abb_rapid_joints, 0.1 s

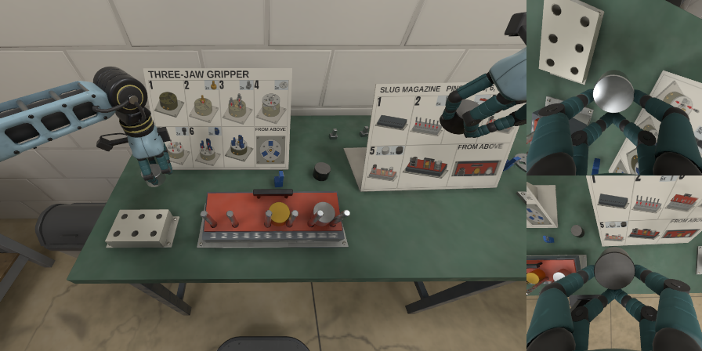R joints 130 76 -99 111 -80 101 -55, 441 -351 323, 28 -1 -96, 0 -100 1, 42, tips 19 -29 130, 19 30 131, -19 5 129, -19 -4 130. L joints 95 52 -97 94 -89 87 61, 512 262 122, 1 2 -100, 94 34 2, 42, tips 19 28 130, 19 -30 131, -19 -6 130, -19 3 130. Torso joints 739. Base. Head 0 50. Camera 132 -1 554, 64 0 -77, 0 -100 0
T_ROB_R: MoveAbsJ [129.8,76.3,-98.8,110.8,-80.4,101.3,-55.1], vmax, fine, tool0;
T_ROB_R: g_MoveTo 42.4;
T_ROB_R: Set_thumb [18.9,-28.7,130.0];
T_ROB_R: Set_index [18.6,29.8,130.7];
T_ROB_R: Set_middle [-18.6,4.5,129.5];
T_ROB_R: Set_ring [-18.6,-4.4,129.5];
T_ROB_L: MoveAbsJ [95.0,52.5,-97.1,93.9,-88.7,86.9,61.0], vmax, fine, tool0;
T_ROB_L: g_MoveTo 42.0;
T_ROB_L: Set_thumb [18.6,28.1,129.6];
T_ROB_L: Set_index [18.6,-30.1,130.9];
T_ROB_L: Set_middle [-18.6,-6.3,130.2];
T_ROB_L: Set_ring [-18.6,2.6,130.4];
Set_torso [738.5];
Set_base [0.0,0.0,0.0];
Set_head [0.0,49.9];

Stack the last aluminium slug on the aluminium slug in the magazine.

T_ROB_R: MoveAbsJ [131.0,71.7,-100.5,119.4,-77.1,97.4,-42.4], vmax, fine, tool0;
T_ROB_R: g_MoveTo 27.7;
T_ROB_R: Set_thumb [18.3,4.6,116.9];
T_ROB_R: Set_index [17.6,-21.0,97.7];
T_ROB_R: Set_middle [-18.6,-35.5,91.5];
T_ROB_R: Set_ring [-18.6,35.6,91.5];
T_ROB_L: MoveAbsJ [97.2,54.4,-96.6,95.0,-88.5,90.2,48.5], vmax, fine, tool0;
T_ROB_L: g_MoveTo 27.4;
T_ROB_L: Set_thumb [18.6,-4.9,115.6];
T_ROB_L: Set_index [18.6,21.0,100.9];
T_ROB_L: Set_middle [-18.6,35.6,90.9];
T_ROB_L: Set_ring [-18.6,-38.7,89.1];
Set_base [0.0,0.2,0.0];
